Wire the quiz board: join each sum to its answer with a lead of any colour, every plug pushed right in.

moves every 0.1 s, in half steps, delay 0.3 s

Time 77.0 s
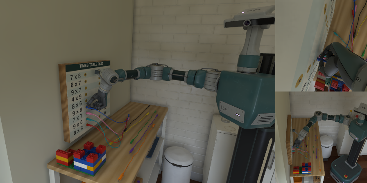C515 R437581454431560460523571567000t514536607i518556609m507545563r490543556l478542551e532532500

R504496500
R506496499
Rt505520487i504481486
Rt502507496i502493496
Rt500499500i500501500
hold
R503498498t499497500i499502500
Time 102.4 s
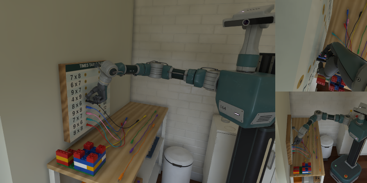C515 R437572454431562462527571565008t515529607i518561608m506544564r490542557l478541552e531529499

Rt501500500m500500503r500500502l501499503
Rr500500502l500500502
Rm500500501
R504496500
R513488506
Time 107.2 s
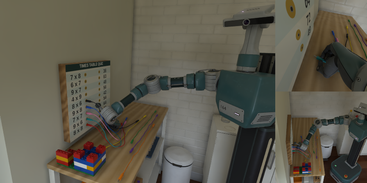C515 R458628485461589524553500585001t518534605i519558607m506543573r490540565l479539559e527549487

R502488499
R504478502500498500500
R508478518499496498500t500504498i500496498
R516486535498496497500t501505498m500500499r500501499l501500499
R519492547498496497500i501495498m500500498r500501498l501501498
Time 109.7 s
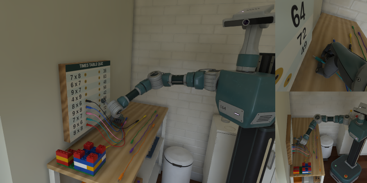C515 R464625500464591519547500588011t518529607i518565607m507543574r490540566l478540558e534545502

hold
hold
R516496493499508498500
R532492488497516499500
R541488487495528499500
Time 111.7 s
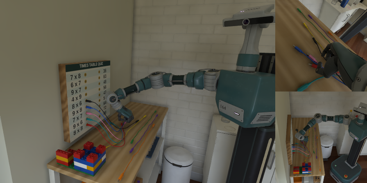C515 R486621498492597524600507506011t518529607i518565607m507543574r491540566l479539559e536546506

R503498501500500500500t499503500i500498500
R502502511501500497500t499505500i500495501
R501506521500502493500t500502499i500498499
R502508527500502493500t501509496i501492496m500500498r500500498l500500498
R502508527500500493500t500501500i500499500m499500500r499500500l500499500
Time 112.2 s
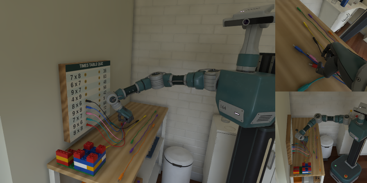C515 R486621499492597524600507506009t517530607i518564608m507543574r491540566l479539559e536546506

R502510520501500495500t501503498i501494498m500500499r500500499l500500499
R502512511t500496502i500502502m500500501r500500501l500500501
R505512504502500499500t500501499i500497499r500500499
R509510499t499498502i499503502r500500501
R517506497
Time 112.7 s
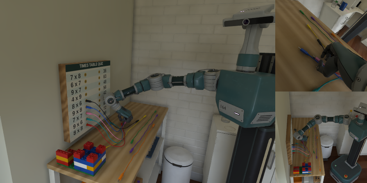C515 R486624505498597524600500505000t518536605i519558606m506543573r490540565l479539559e535548503

R525502499
R530504499
R528504497t500495502i500503500
R517506497t500494503
R501504495t500495502i500503500
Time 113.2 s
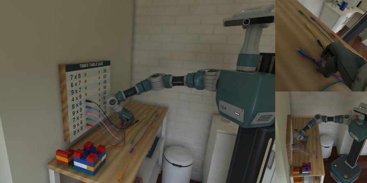C515 R489625505498597525600500505003t518534605i518561608m506543574r490540566l479539559e536549505

R497508495t499496501
R499514498
R502514499t498500502i500497500
Rt498501503i500495500
Rt498502503i500495500
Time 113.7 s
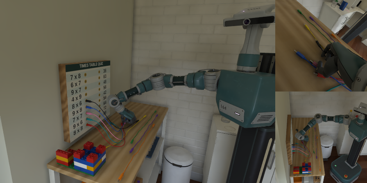C515 R491626505498597525600501505007t519531605i518564608m506543574r490540566l479539559e538548507

Rt498501502i500495500
Rt498501502i501495500
Rt498501502i501495500
Rt498502502i501495499
Ri500495499
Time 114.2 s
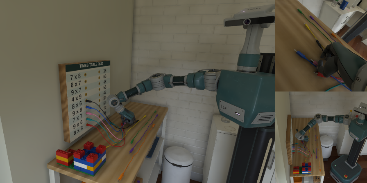C515 R491626505497597525600501505001t519535604i518558608m506543574r490540566l479539559e538549507

Rt498502503i500497500
Rt498502502
hold
Rt498502502
Rt498502502
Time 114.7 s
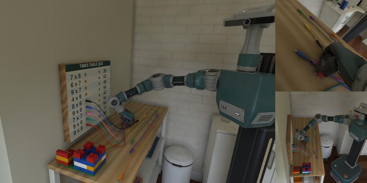C515 R491626505497597525600501505000t519539605i519552608m506543574r490540566l479539559e538549507

Rt498502501
Rt499500500i501496498
R504508500t500508495i502488492m500500498r500500498l500500498
R504500500t502516490i505481486m500500497r500500497
R503490498t502520487i504479483r500500498l501500498
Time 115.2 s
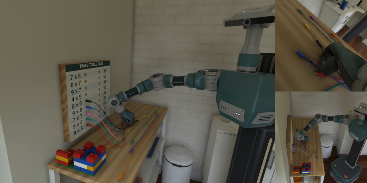C515 R491626505498597525600501505000t519542605i519553609m506543574r490540566l479539559e538549507

R500482496t502513491i503487489m500500499
R496474489t500501497i500501496m500500502r500500501l500500501
R483476471t499491501i499511500r500500502l500500502
R472480456t499490502i499512502m500500502
R478486467i499509502m500500502
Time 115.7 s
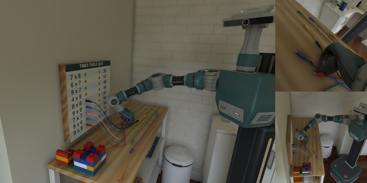C515 R490624504498597525600500505000t518541605i519550607m507543571r490540564l479539557e538548507

Rt500497501
hold
hold
Ri500499500
hold
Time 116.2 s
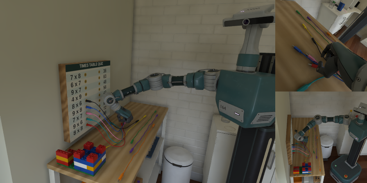C515 R486621498499597525600500505006t517532606i518563608m507543575r490540566l479539559e534547502

R501502506t500501500
R501506521500498500500i500499500
R501510530500496500500i500499500
R501510532500494500500
R501510525
R501512513
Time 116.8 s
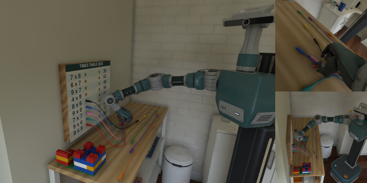C515 R486622501499597525600500506004t517533606i518561608m507543575r490540566l479539559e534548502

R502512503
R502512499
R503510498
hold
R507498500
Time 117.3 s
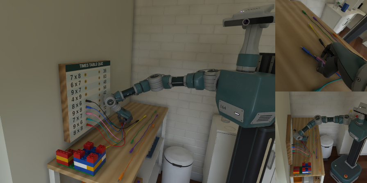C515 R485625506498597524600500508004t517533606i518561608m507543575r490540566l479539559e534549502

R515498498
R521498497
R524498497
R523498500
R522498498
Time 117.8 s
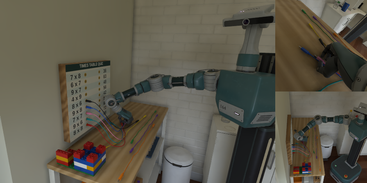C515 R487627505498597525600500508004t517533606i518561608m507543575r490540566l479539559e535550503

R518498499
R511500498
hold
hold
hold
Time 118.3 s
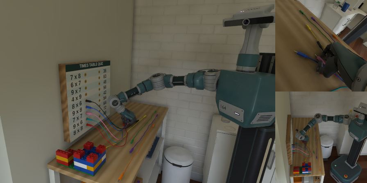C515 R492626505498597524600500508004t517533606i518561608m507543575r490540566l479539559e539548508

R502500499
R502502499
R502502499
Rt500496500i499503500
R496500498t500492501i499506500
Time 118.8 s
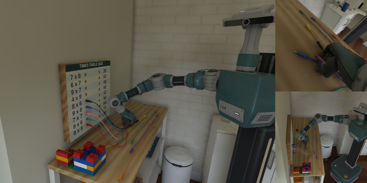C515 R492627505498597524600500508004t517533606i518561608m507543575r490540566l479539559e539549508

R492500498t500491501
R492500498t500492501
hold
hold
hold
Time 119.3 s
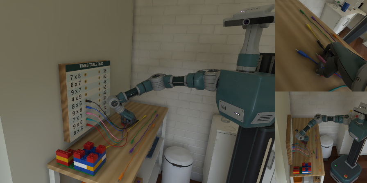C515 R491627505498597524600500508013t518527606i517566608m507543575r490540566l479539559e538549507

Rt499498501
R502498499t499501501i500497500
R502492499t499503501
R503488498500502500500t500504501
R510492494500510500500t500500499i500499499
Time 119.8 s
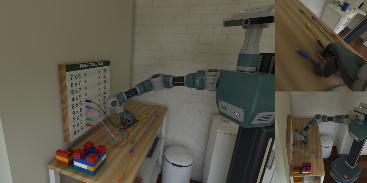C515 R490627505498597524600500508015t518525606i517567608m507543575r490540566l479539559e537549506

R515502494500516500500t501503498i501495498m500500498r500500499l500500499
R510510497t500502500i500499500m499500500r499500500l500500501
R503512498t500502499i500498499m500500499l500500501
Rt500501501i500502501m500500501r500500501
R503502498
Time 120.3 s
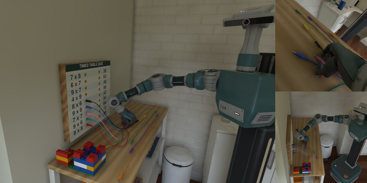C515 R492627505500597525600500501009t518529606i518562607m507543574r490540565l479539559e538549507

Rt499503501i500497501
Rt499505500i500496500
Ri500495500
Ri501495500
Rt500503500i501495500
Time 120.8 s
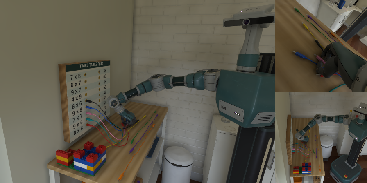C515 R492628504500597524600500501007t518531606i518562608m506543574r490540566l479539560e538550507

Rt500500499i501498499
Rt501509495i502490494m500500498r500500498l500500498
Rt500507497i501493496m500500497r500500497
Rt500503499i500496499l500500497
Rm500500498r500501498
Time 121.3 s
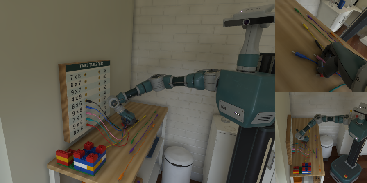C515 R492628504500597524600500501002t518533606i519557608m506543574r490540566l479539560e538550507

Rt500503499
hold
hold
hold
R506488499
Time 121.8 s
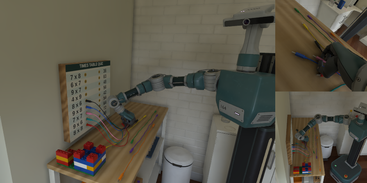C515 R492628505500597524600500501000t518535606i519556607m507543571r490541563l478539557e538550507

R511470496
R524448493499496505500t500504499i501496498
R531432489497488511500t500505498i501495497m500500499r500500499
R520438479492474518500t500506498m500501498l501501499
R498454469489464525500i501494497r500500498l501501498
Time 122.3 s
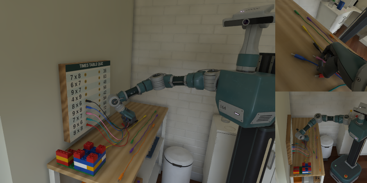C515 R493624504499597524600500501000t518535606i519556608m507543571r490541563l478539557e539548509

R474472464490460529500t500507497i501493497m500500497r500501497
R459482462490460529500i501492496m500500497l500500498
R451484461488460530500m500500497r500500497l500500498
R450486462488460530500t501505498i501495497m500500497r499501497l500501498e507486508
R450486462489460532500t501504498m500501498
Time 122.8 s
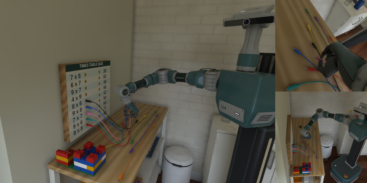C515 R491611497473595513593523528000t517535606i519556608m507544568r490542560l479540555e548541520

R450486462489460532500t501505498l500501499
R450486462488460530500m500501499
R450488462490460529500t500506497i501494496m500500499r500501499l500501499
R448490468490460529500t500507497i501493496
R447496473490462529500t501508496m500500499
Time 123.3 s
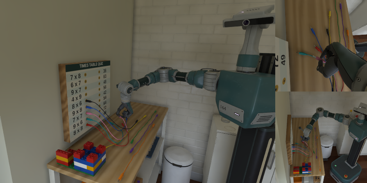C515 R476608486447584488567550555000t518535606i519556608m507545564r490542557l478541552e549538521

R447506489491470524500
R446518504494478517500
R455522510497484514500
R469518511496490509500
R486510508
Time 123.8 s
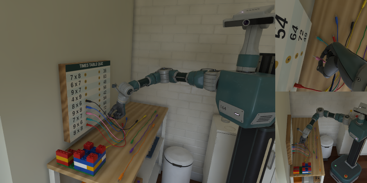C515 R461607479437567462532568566000t518535606i519556608m507545563r490543556l478542551e550540522

Rt500506497i501494496r500500499
Rt500504498i501496497
R502498499t500503499i501496498m500500501r500499501l501499500
R500498500501500502500m500499502l501499501
R498498501501498502500r500499502
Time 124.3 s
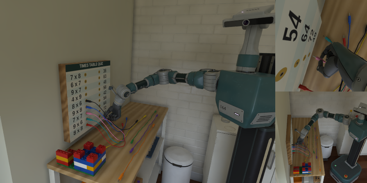C515 R454610481436563456524571566000t518535606i519556608m507545563r490543556l478542551e549542521

R495498503502498503500m500500502l500499501
R492498502
R492498502
R494498501
R496498500
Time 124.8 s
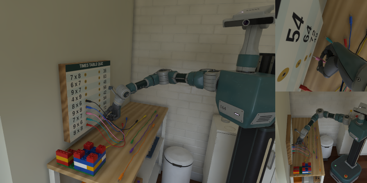C515 R453610481435562456522571567000t517535607i519556608m507544565r490542558l478541552e549542521

R497498499
R497496499
R498496501
R502494503501502502500
R502494503500504504500
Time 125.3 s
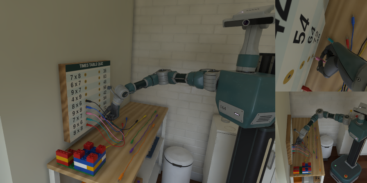C515 R451610482435562456522570567000t517535607i519556608m507545566r490542558l478540553e548542520

R500492504500506504500
R500494504502506503500
R500494504502504503500t501505497
Ri501495497m500500499l501501500
R503496501t502506497i501494497m500500498r500501499l500501499
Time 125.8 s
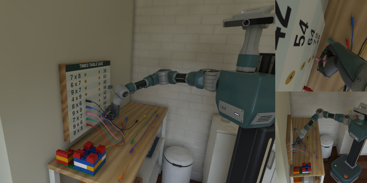C515 R451609483433561458523571567001t517535607i519556608m507545566r490542558l478540553e549542521

Rt502507497i501493496r500501498
Rt502506497i501494496m500500498
R502498499t502504498i501496498
Rt501504498m500500501r500500501l501500501
Rt501506497i501494497m500500503r500499502
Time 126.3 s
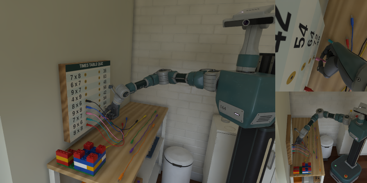C515 R451608484431561460523571567001t517535607i518556608m507545564r490543557l478541552e549542521

R500496500t502511494i502490494
R498496501t503517491i503485490m500500501
R494494501t504521487i504481486m500500499r500501499
R492494502t504523485i504479484m500500498l500500499
R489496502t505525482i505477482m500500498r500501498
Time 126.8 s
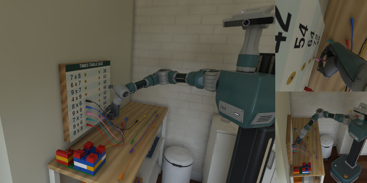C515 R451608484432561460523570567001t517535607i519556609m507545566r490542558l479541553e549542521

R489496502
R488496503
R486496504m500500499
R486498504
R489496502
